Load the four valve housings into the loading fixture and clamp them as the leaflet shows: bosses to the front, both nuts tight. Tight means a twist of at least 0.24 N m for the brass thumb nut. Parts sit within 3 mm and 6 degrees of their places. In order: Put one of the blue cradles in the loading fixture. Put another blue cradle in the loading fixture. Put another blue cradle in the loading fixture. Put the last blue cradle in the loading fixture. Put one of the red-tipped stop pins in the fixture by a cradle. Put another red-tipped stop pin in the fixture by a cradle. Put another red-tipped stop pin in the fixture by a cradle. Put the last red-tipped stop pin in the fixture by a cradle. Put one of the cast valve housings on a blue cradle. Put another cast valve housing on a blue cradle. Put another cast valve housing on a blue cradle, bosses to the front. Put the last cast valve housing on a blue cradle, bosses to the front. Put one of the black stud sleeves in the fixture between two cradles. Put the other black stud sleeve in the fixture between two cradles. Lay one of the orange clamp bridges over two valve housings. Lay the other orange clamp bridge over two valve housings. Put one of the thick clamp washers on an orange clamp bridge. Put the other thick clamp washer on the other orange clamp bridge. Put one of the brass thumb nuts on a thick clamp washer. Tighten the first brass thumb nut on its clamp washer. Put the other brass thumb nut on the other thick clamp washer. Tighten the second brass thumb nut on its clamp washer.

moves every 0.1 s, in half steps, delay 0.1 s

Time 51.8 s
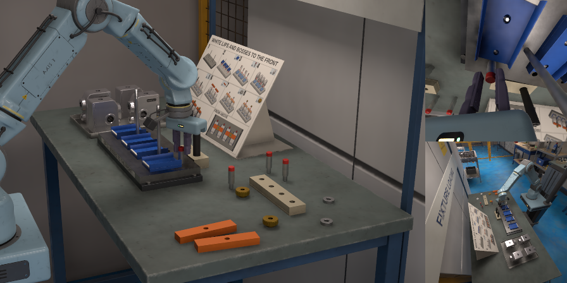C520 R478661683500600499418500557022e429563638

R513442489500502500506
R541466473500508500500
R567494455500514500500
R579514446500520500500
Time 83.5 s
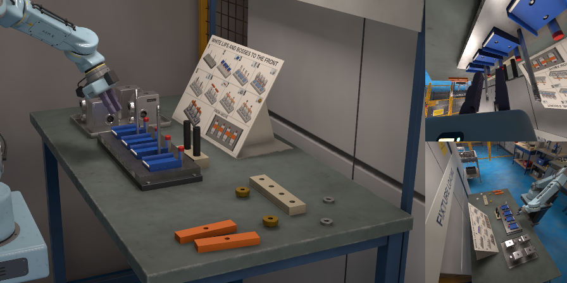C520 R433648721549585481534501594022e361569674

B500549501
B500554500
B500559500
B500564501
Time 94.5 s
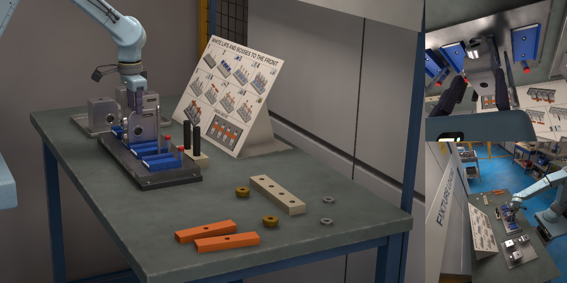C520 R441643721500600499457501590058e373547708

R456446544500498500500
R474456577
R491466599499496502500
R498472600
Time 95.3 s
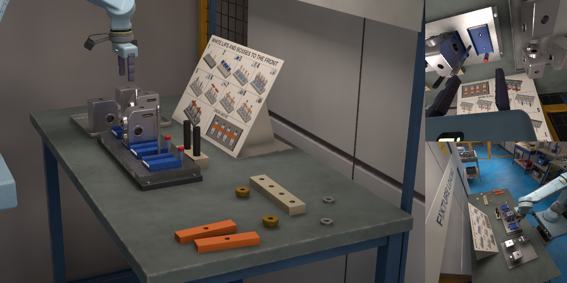C520 R436633754500600499455501589065e370550720

R509544596e523546569
R512544595
R511542592
R511538585502498501500
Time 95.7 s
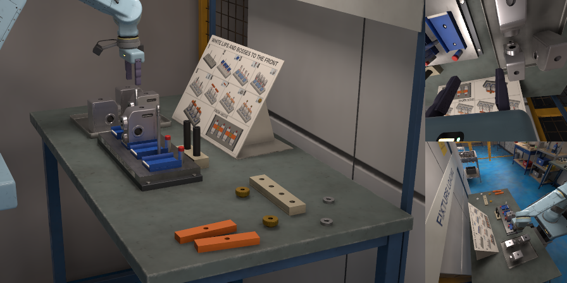C520 R438642775500600499454501589065e375560735

R507532571
R506526557
R505518540501500498500
R504512525
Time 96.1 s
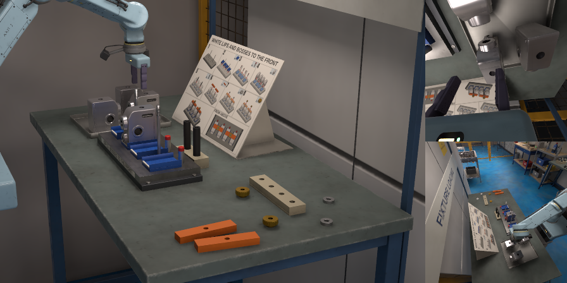C520 R439649790500600500453500588065e379569743

R503506511
hold
hold
hold
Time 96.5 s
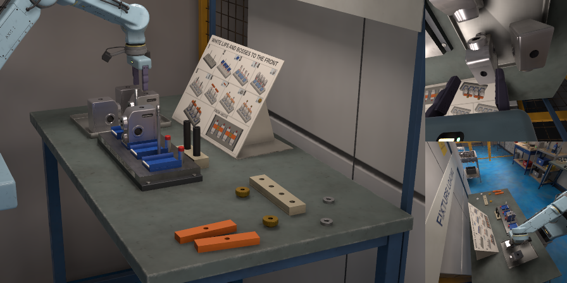C520 R440650791500600500453500588065e379570744

hold
hold
hold
R501498498
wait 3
R499516502500498500500
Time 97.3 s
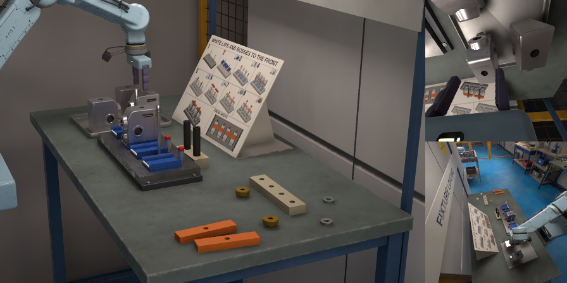C520 R440650791500600500453500588065e379570743

R501532503
R502538501
R501534498
R498526499
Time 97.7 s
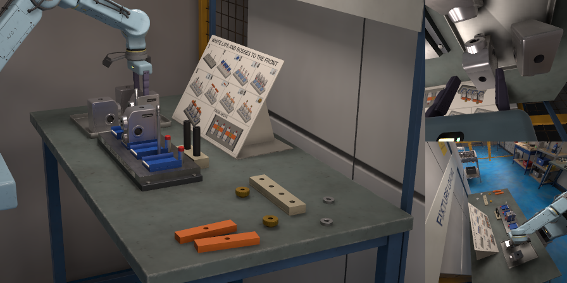C520 R440656791500600500453500588065e381572745

R500520500
R501514498
R502508497
hold
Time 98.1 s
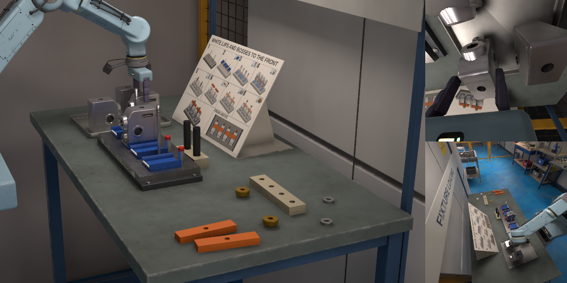C520 R440660790500600500453500588065e382573746

hold
R500500500500500500460
R500500500500500500460
R500500500500500500460
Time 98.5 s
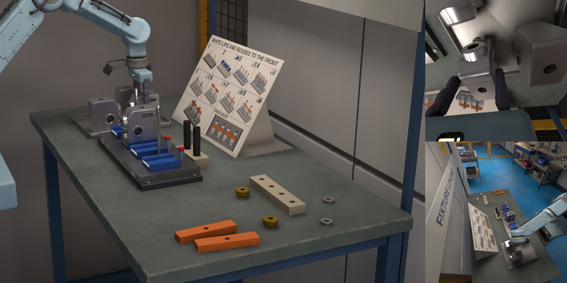C520 R440660790500600500453500588061e382573745

R500500500500500500460
R499500502500500500490
R499500502500500500490
R499500502500500500490
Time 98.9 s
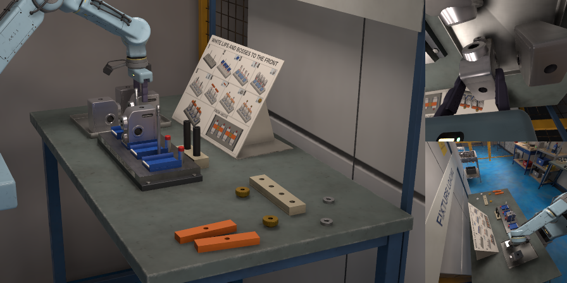C520 R440660790500600500453500588051e382573745

hold
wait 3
R502478497
R505454487
R515434458
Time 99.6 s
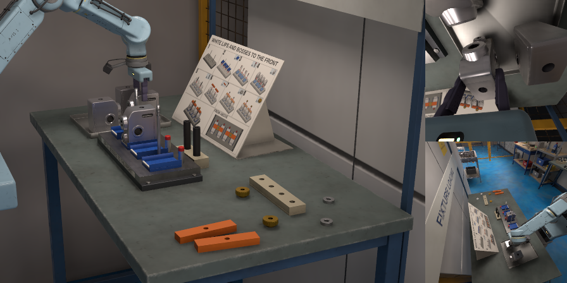C520 R441656789499600500453500588051e381571744

R522430430
R521438413498502499500
R511444405498504499500
R499448402498504499500
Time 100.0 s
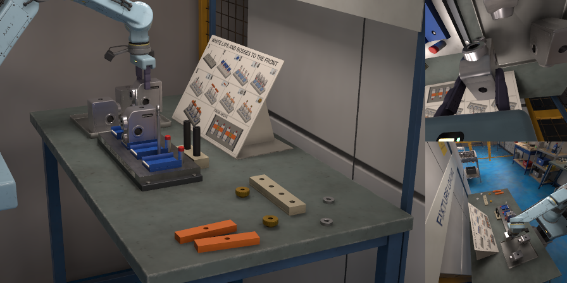C520 R444642769500600500454500589051e380561732

R490450402498504499500
R478466406498504499500
R467482409498504499500
R464498426
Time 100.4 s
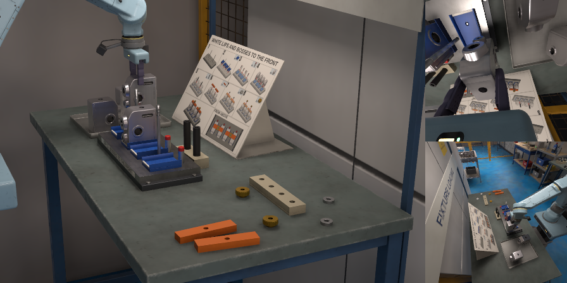C520 R440637752500600500457500590051e373551720

R468508444
R475510463
R483506477
R493500489
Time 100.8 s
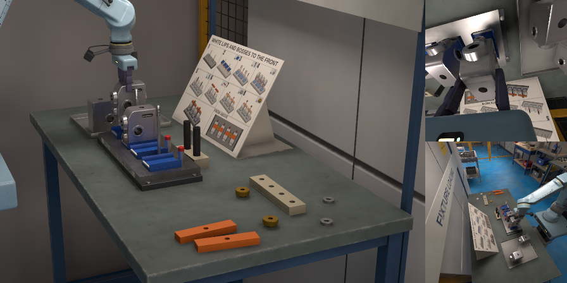C520 R434639742500600499457500590051e369547714

hold
R500496500499502497500
hold
hold
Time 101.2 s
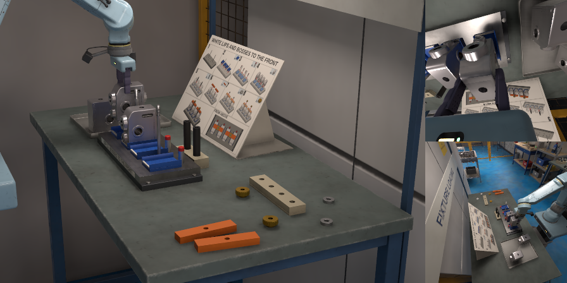C520 R434639742500600499458501591051e369547714

R499502502
R499510502e502504513
R502522501
R504528500
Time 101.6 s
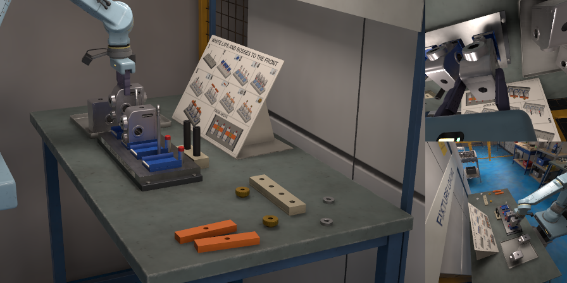C520 R434644743500600499457501591051e370548716

R504528500
R502522501
R502516501
R500510500
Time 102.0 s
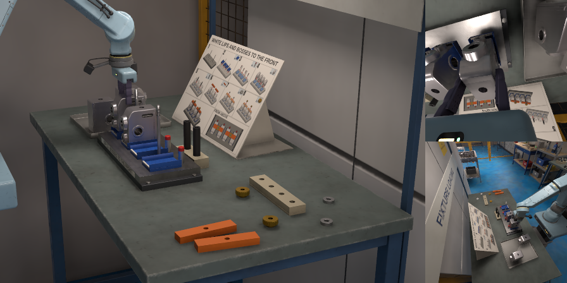C520 R435649743500600499458501591051e372550718

R499508497
R497504498
R498500499
hold
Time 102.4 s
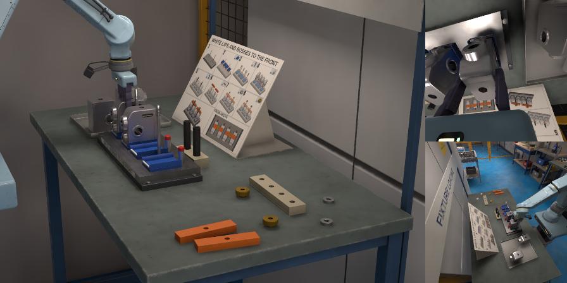C520 R435650743500600499458501591051e373550719

hold
R500502500500500500510
R500502500500500500507
R500500500
hold
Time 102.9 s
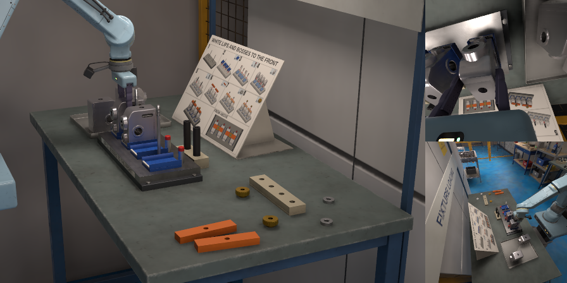C520 R435651743500600500458501591058e373550719

hold
hold
R498476503
R494450510
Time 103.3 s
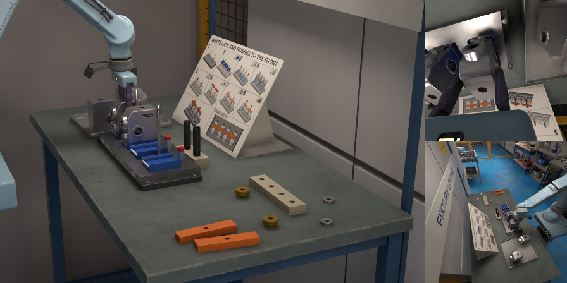C520 R434647743500600499458501591058e372550718

R481440528
R470452552500498500507
R456484576
R449514588502496501500
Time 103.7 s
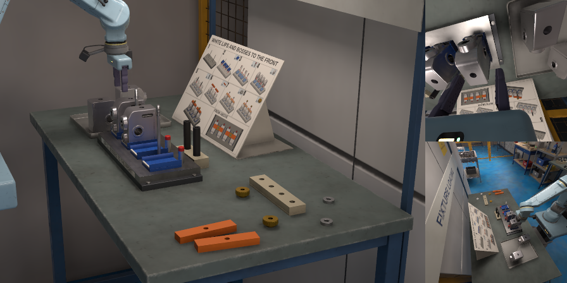C520 R427640756501600499457501590065e366548719

R448534590
R452538583500498500500
R458536573500498500500
R470528556
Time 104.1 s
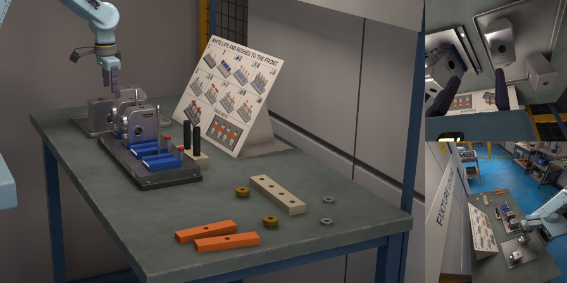C520 R417648773500600500455500589065e364551728

R478518538
R485512526
R493506512500498500500
hold
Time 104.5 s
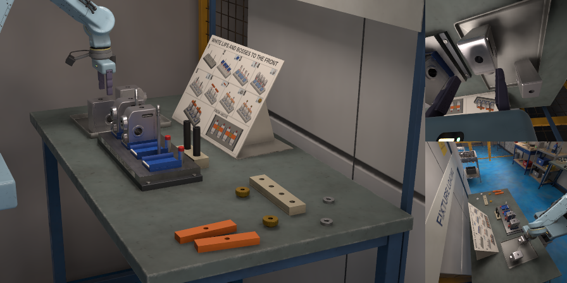C520 R415650777500600500454500589065e363553732

hold
R500514500
R500530500500498500500e504510514
R500536500e506512517
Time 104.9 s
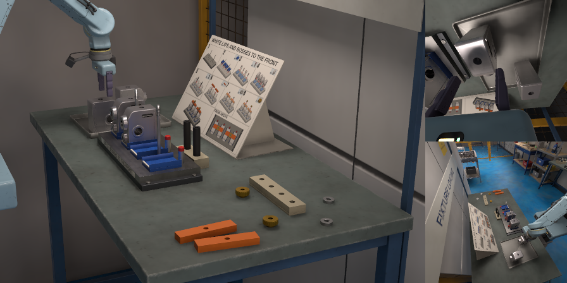C520 R415654777500600500454500589065e364554733

R500532500e508512514
R501524498e507510508
R501520498e505508507
R501514498e504504505
